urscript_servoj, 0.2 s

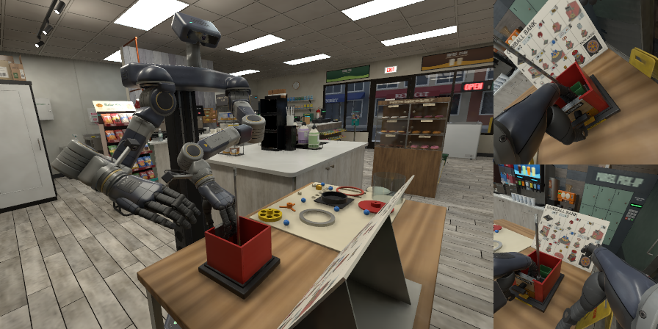R joints 91 39 -57 86 84 -77 -28, 455 -396 1091, 17 50 -85, 96 11 26, 96, tips 15 -33 110, 21 126 110, 4 127 112, -12 127 108, -30 122 87. L joints -39 68 -87 46 30 -80 98, 435 -255 993, 6 0 -100, -100 -6 -6, 52, tips 14 -13 124, 23 -79 125, 6 -79 125, -9 -40 62, -22 -41 55. Torso joints 748. Base. Camera 895 -628 1314, -66 72 -22, 74 67 -4
servoj([1.5805, 0.6808, -0.9873, 1.5049, 1.4680, -1.3482, -0.4889]) # right
rq_move(0) # right
set_thumb([0.015, -0.033, 0.110]) # right
set_index([0.021, 0.126, 0.110]) # right
set_middle([0.004, 0.127, 0.112]) # right
set_ring([-0.012, 0.127, 0.108]) # right
set_little([-0.030, 0.122, 0.087]) # right
servoj([-0.6841, 1.1849, -1.5142, 0.8013, 0.5281, -1.3942, 1.7188]) # left
rq_move(117) # left
set_thumb([0.014, -0.013, 0.124]) # left
set_index([0.023, -0.079, 0.125]) # left
set_middle([0.006, -0.079, 0.125]) # left
set_ring([-0.009, -0.040, 0.062]) # left
set_little([-0.022, -0.041, 0.055]) # left
set_torso([0.748])
set_base([0.000, 0.000, 0.0000])

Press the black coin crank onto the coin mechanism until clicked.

set_thumb([0.015, -0.033, 0.109]) # right
servoj([-0.6835, 1.1841, -1.5144, 0.8012, 0.5276, -1.3924, 1.7200]) # left
rq_move(110) # left
set_thumb([0.015, -0.011, 0.124]) # left
set_index([0.023, -0.081, 0.125]) # left
set_middle([0.006, -0.081, 0.125]) # left
set_ring([-0.010, -0.040, 0.067]) # left
set_little([-0.022, -0.041, 0.056]) # left
set_base([0.000, 0.000, 0.0001])
